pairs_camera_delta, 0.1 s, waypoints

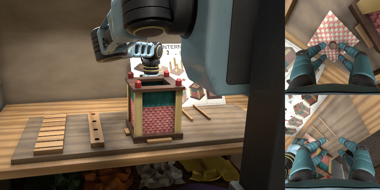R 256 -146 1064, 0 96 28, 88 14 -46, 30, tips 19 -23 131, 19 23 131, -19 23 131, -19 -23 131. L 32 45 1134, -1 96 28, -54 23 -81, 30, tips 19 23 131, 19 -23 131, -19 -24 131, -19 23 131. Base. Camera 414, 0 -96 -28

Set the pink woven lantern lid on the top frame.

R: position x=+1 y=+0 z=+1 rotation rx=+0.0 ry=+0.0 rz=-0.1 grip=-1 thumb thumb_x=+0 thumb_y=+0 thumb_z=+0 index index_x=+0 index_y=+0 index_z=+0 middle middle_x=+0 middle_y=+0 middle_z=+0 ring ring_x=+0 ring_y=+0 ring_z=+0 | L: position x=+0 y=+0 z=+0 rotation rx=+0.1 ry=-0.5 rz=+0.0 grip=-12 thumb thumb_x=+0 thumb_y=-8 thumb_z=+0 index index_x=+0 index_y=+8 index_z=+0 middle middle_x=+0 middle_y=+6 middle_z=+0 ring ring_x=+0 ring_y=-8 ring_z=+0 | base forward=+0 left=+0 turn_left=+0.0
